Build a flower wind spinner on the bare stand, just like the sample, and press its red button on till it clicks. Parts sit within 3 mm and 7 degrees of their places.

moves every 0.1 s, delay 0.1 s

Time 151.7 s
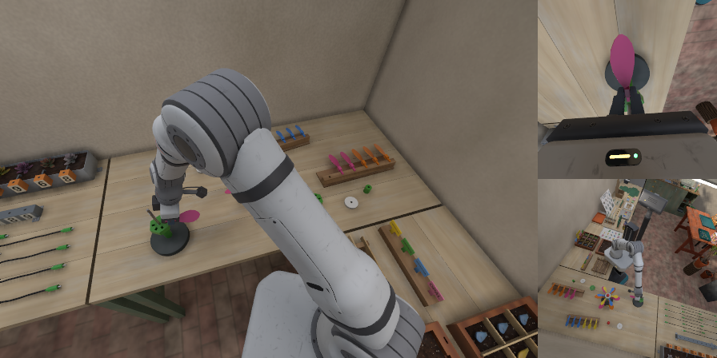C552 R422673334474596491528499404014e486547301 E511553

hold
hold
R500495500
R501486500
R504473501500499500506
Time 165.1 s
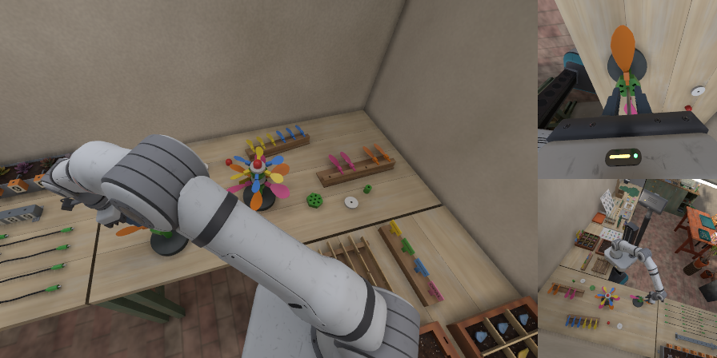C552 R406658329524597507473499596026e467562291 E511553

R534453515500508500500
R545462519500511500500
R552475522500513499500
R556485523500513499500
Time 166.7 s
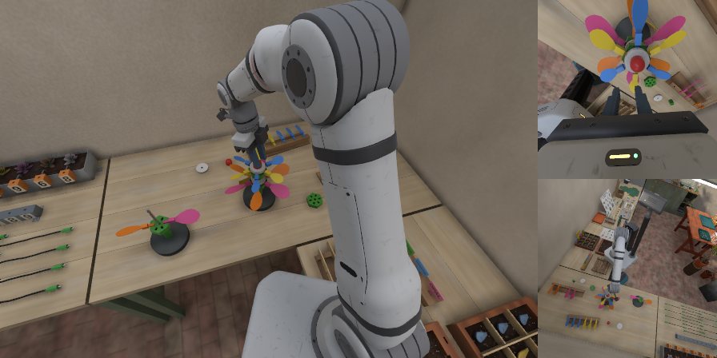C552 R497639369523596487547500588026e518532306 E511553

R557502525500514499500
R557502525500514499500
R558502524500514499500
R558502524500514499500
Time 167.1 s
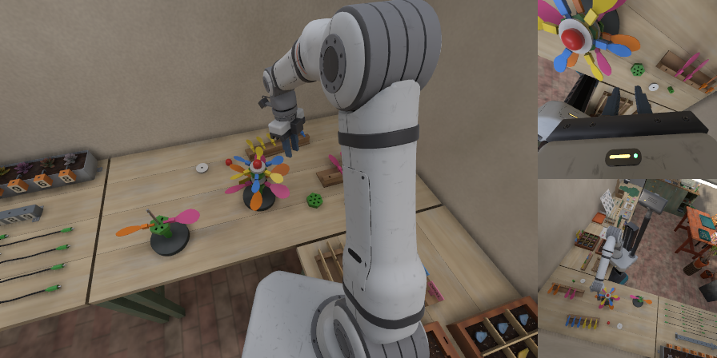C552 R525640381520596482567500575026e531535315 E511553

R558502524500513499500
R557502524500513499500
R557502524500514499500
R557504524500514499500
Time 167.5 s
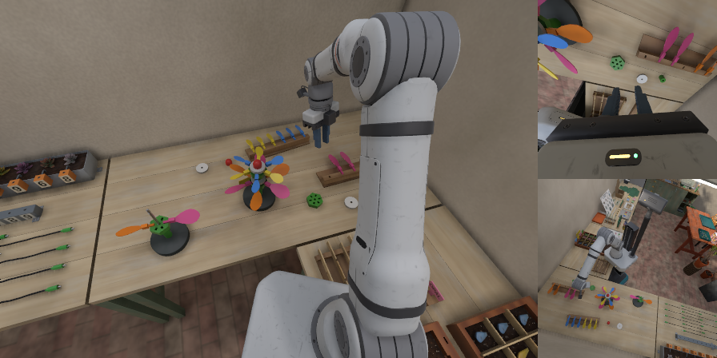C552 R547641390517596478579500561026e540539321 E511553

R557510524500513499500
R555516523500513499500
R550526521500512500500
R545537519500510500500
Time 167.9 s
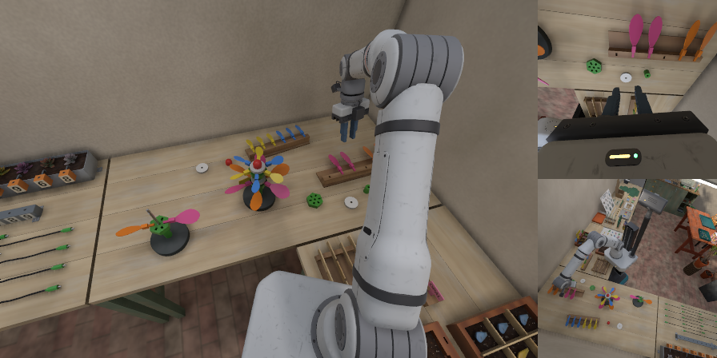C553 R571646401513596474590500544026e552549331 E511553

R536547515500508499500
R525554511500506499500
R515553507500504500500
R508548503501502500500
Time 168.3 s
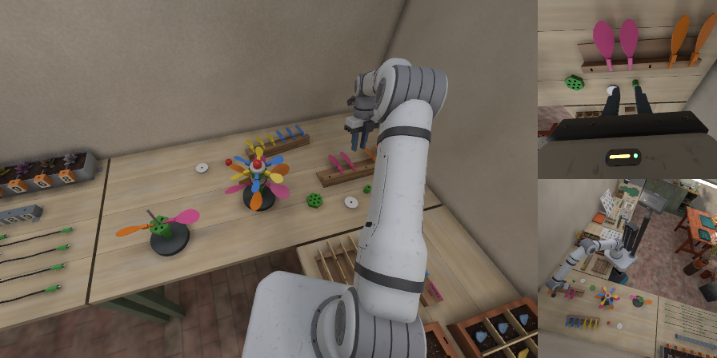C553 R585667407510595472594500534026e562565342 E511553

R503538501501501499500
R500526500
R499514500
R500505500
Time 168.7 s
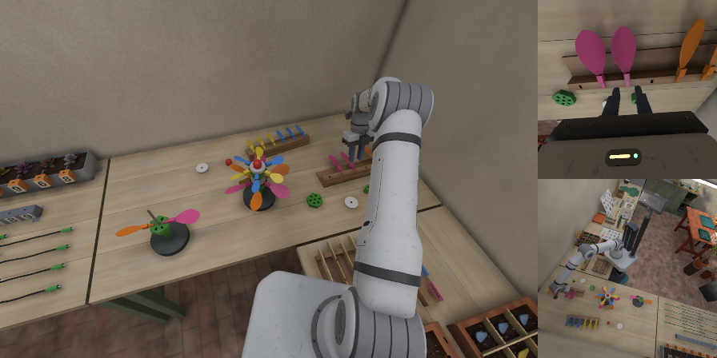C553 R587681407510596472595499532026e564575347 E511553

hold
hold
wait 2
R500510500
R500521500
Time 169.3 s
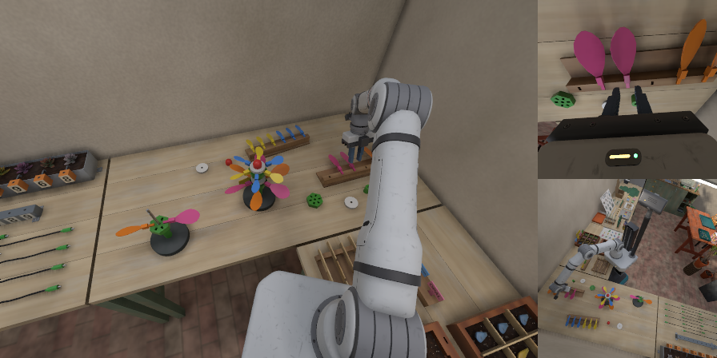C553 R587682408510596472595499532026e564576347 E511553

R500524500500501500500
R500519500
R500511499
hold
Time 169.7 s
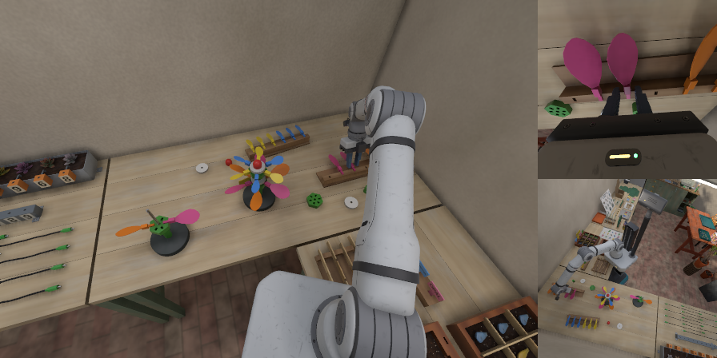C553 R587691408510596472595499531026e565582349 E511553

hold
hold
R500499500500500500482
hold
hold
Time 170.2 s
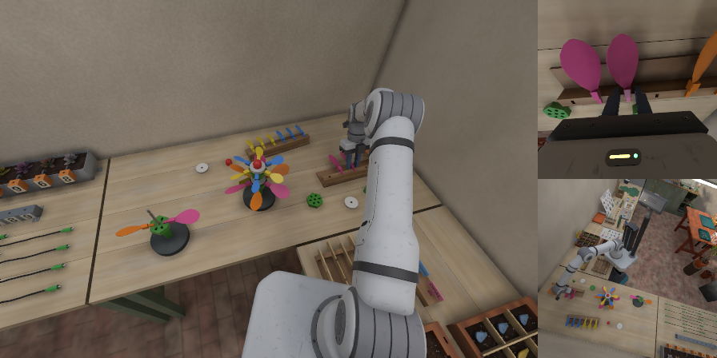C553 R587692408510596472595499531025e565582350 E511553

R500500500
hold
hold
R500495500
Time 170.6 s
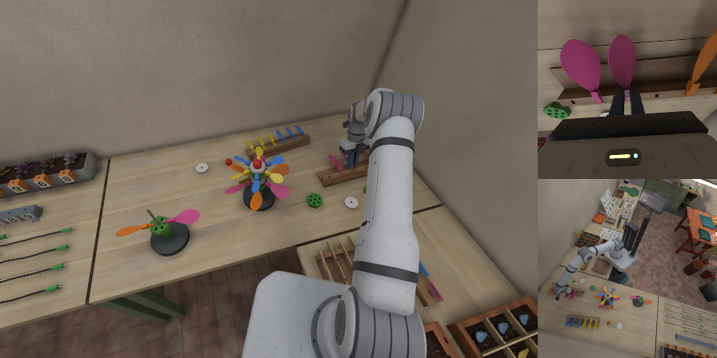C552 R587692408510596472595499531010e565583350 E511553

R500487500500500500497
R499476500500499500500
R498465499
R493455496500497500500
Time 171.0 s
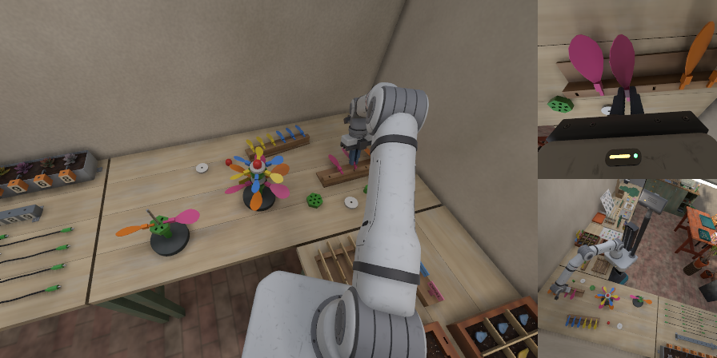C553 R587684408510596472595499532008e564579348 E511553

R485447493500494500500
R475446488500490500500
R466450484500486500500
R459458480500483501500
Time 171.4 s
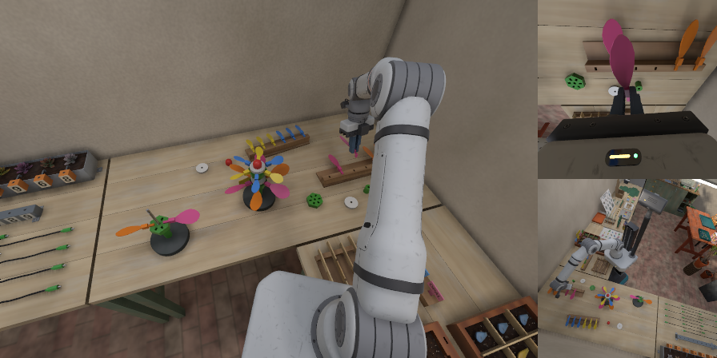C553 R579662404513596474590499543008e559563341 E511553

R453467477499480501500
R449475475499479500500
R447481475500478500500
R446485474500477500500
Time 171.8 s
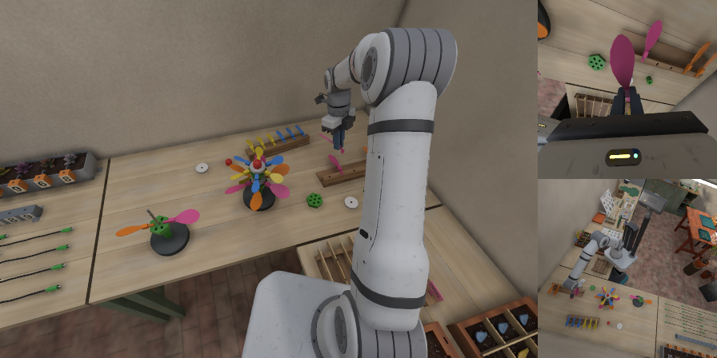C553 R558649394520596479574499568008e547546329 E511553

R446487473500477500500
R445488474499478501500
R445488474499478501500
R445488474500477500500
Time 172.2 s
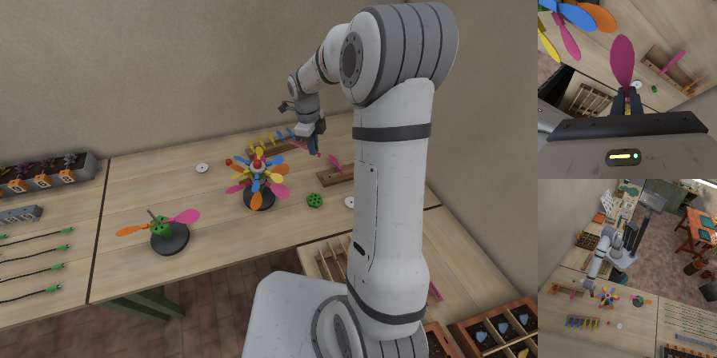C552 R534644382526596487546500589008e535535317 E511553

R445488474500477500500
R445488473500477501500
R445488474499477501500
R445488474499477501500
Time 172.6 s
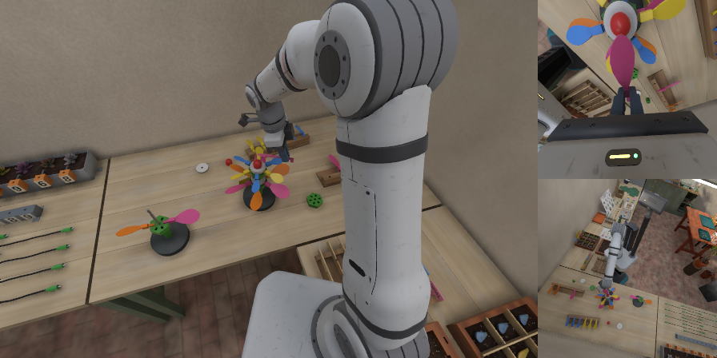C553 R511639370529596497513499599008e525529304 E511553

R445488474500477501500
R445488474500477501500
R444488473500477500500
R444488474500477500500
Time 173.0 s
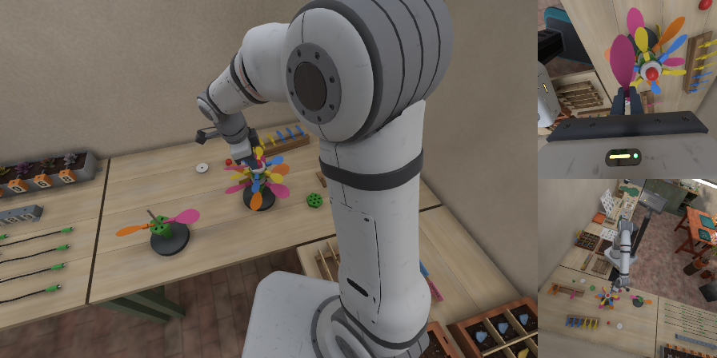C552 R487633359528596507478499598008e518526294 E511553

R444488474499477501500
R444488474499477501500
R444488474500476501500
R443488474500476501500
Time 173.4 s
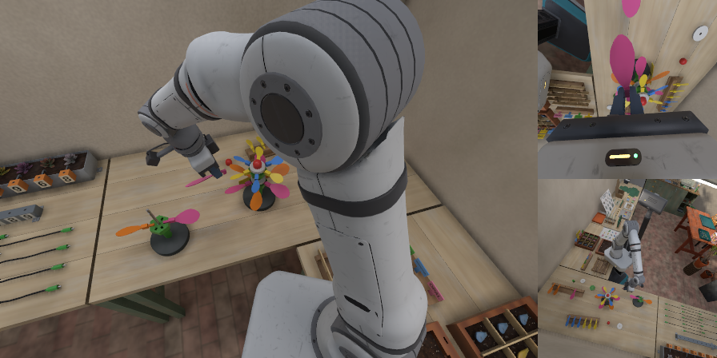C552 R462628347524596516445500584008e511526287 E511553

R444488473499477500500
R444491474499477500500
R443495474500476501500
R444504474500477501500
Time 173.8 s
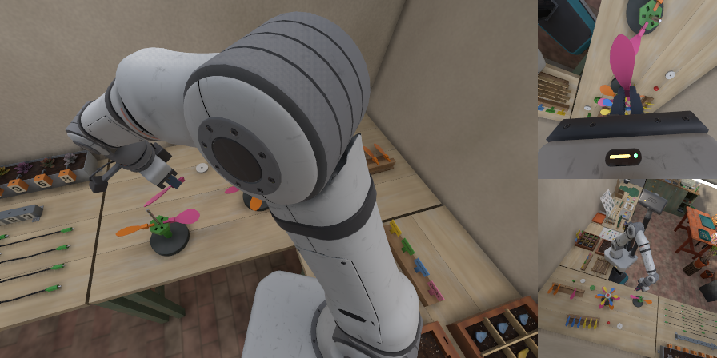C552 R438624335517596523420500559008e503528281 E511553

R447516475500478501500
R453531479499480501500
R463544483499484500500
R476554489500490500500
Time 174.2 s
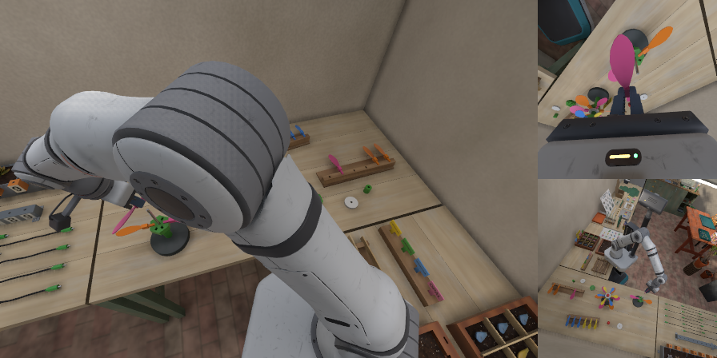C552 R416632324509596527405500531008e491534279 E511553

R487560494500495501500
R495557497500498501500
R499549500500499501500
R501538500
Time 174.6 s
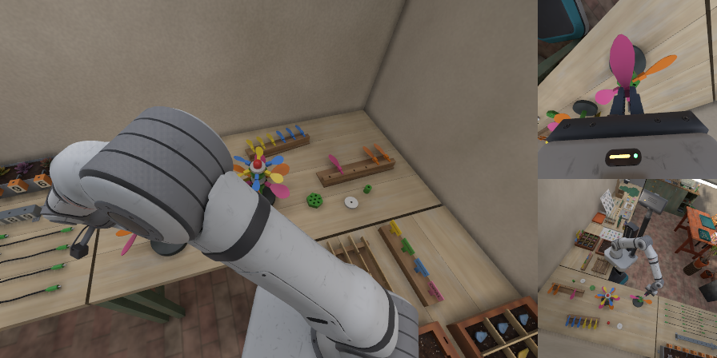C552 R411657321507596528403500524008e478544280 E511553

R501527500
R501515500
hold
hold
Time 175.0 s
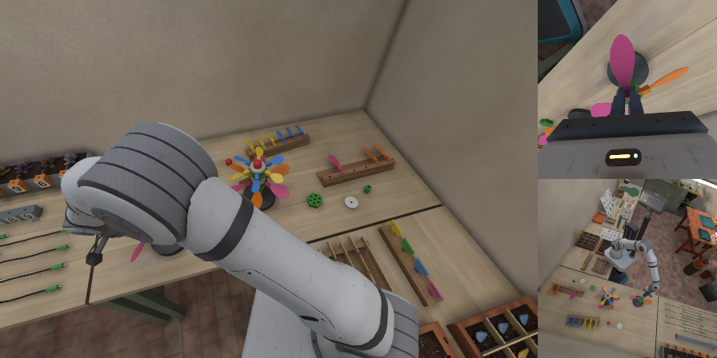C552 R411667321506596528403500524008e473550282 E511553

hold
R500500500
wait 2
R500504503
R499507505
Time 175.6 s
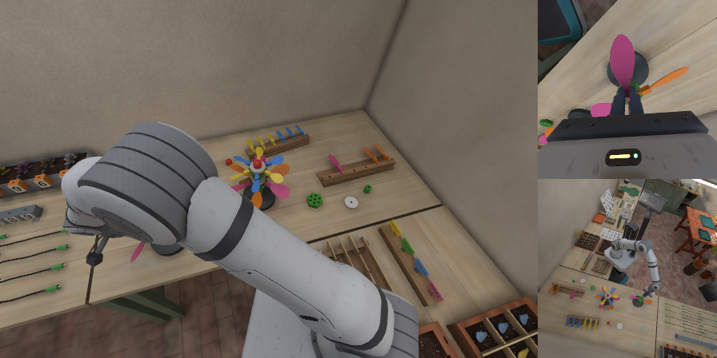C552 R411667321506596528403499524008e473550282 E511553

R499508503
R500507501
R500507500
R500508500
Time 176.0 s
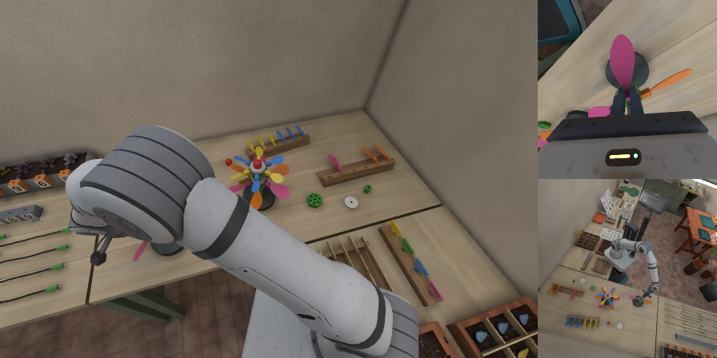C552 R411670323506596528403499524008e472552283 E511553

R500506500
R500504500
hold
hold
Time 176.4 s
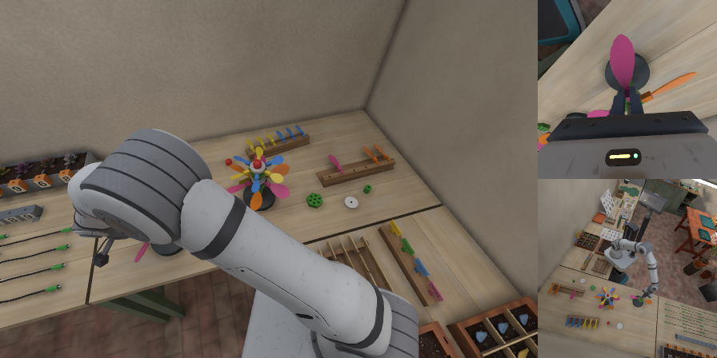C552 R410673323506596528403499524008e471553284 E511553

hold
hold
R500501500500501500512
hold
R500500500500500500500
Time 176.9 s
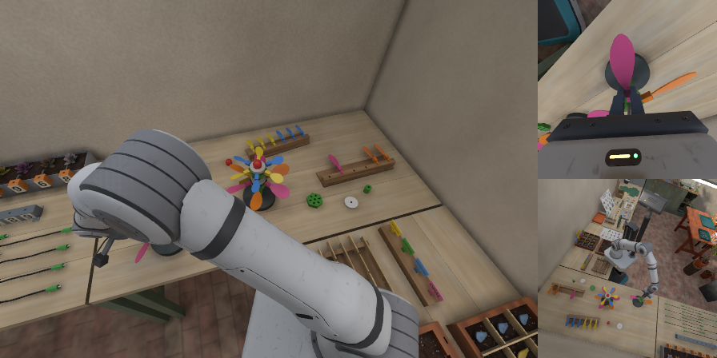C552 R411673323507596528403499525014e471553283 E511553

hold
R500494500
R500486500
R502473501500500500506
